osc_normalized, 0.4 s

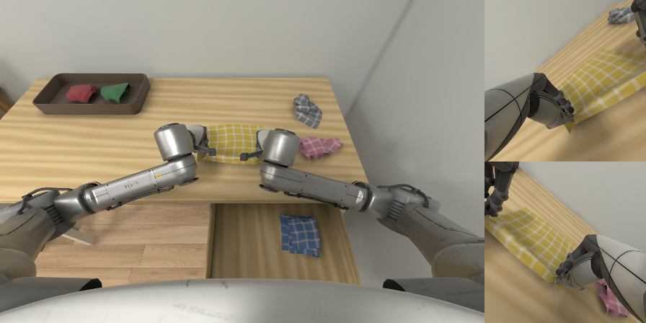R 540 -66 882, 5 1 -100, 100 6 5, 0, tips 17 41 136, 26 54 136, 7 55 136, -11 51 131. L 556 138 885, 6 0 -100, -100 7 -6, 0, tips 17 -42 135, 25 -55 136, 7 -55 136, -12 -51 132. Base. Head 0 56. Camera 126 1 1460, 56 0 -83, 0 -100 0

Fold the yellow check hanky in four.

[-0.212, -0.001, 0.057, -0.010, -0.006, 0.014, 1.00, 0.000, 0.000, 0.000, 0.000, 0.000, 0.000, 0.000, 0.000, 0.000, 0.000, 0.000, 0.000, -0.213, -0.001, 0.058, -0.003, -0.005, -0.013, 1.00, 0.000, 0.000, 0.000, 0.000, 0.000, 0.000, 0.000, 0.000, 0.000, 0.000, 0.000, 0.000, 0.000, 0.000, 0.000, 0.000, 0.000]
